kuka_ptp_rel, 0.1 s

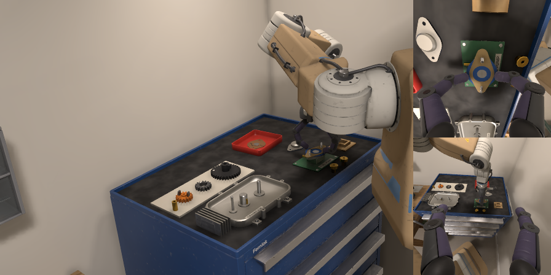R joints 156 9 -106 137 -34 -21 -90, 314 56 324, 57 65 -50, 75 -66 0, 126, tips 0 -74 146, 0 74 147. L joints 106 17 -125 72 -65 23 -163, 480 248 32, 0 0 -100, -62 -78 0, 44, tips 0 30 130, 0 -31 130. Torso joints 589. Base. Camera -777 462 634, 92 6 -39, 3 -99 -10

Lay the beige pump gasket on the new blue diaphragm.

L: PTP_REL {A1 0.90, A2 0.04, A3 0.10, A4 0.09, A5 -0.63, A6 0.67, A7 -0.19}
L: GRIP(45.0)
L: SET_index({index_x 0.0, index_y 1.5, index_z -0.1})
